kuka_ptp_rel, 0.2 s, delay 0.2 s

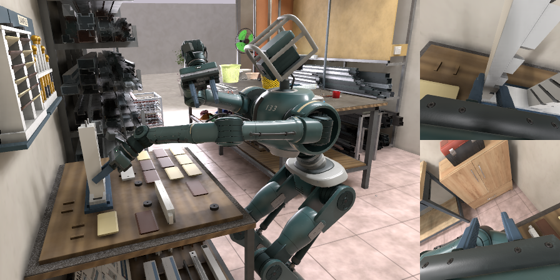R joints 104 -8 -54 66 -86 77 7, 426 220 381, 7 76 -64, 96 -22 -16, 45. L joints 97 2 -107 50 -124 49 -112, 751 20 124, 82 0 -58, -1 -100 -1, 23. Torso joints 178. Base. Camera 701 1028 532, -31 -90 -30, -94 34 -3

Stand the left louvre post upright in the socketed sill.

L: PTP_REL {A1 -0.98, A2 -0.50, A3 -0.28, A4 -1.26, A5 -0.61, A6 -1.49, A7 0.02}
L: GRIP(9.8)
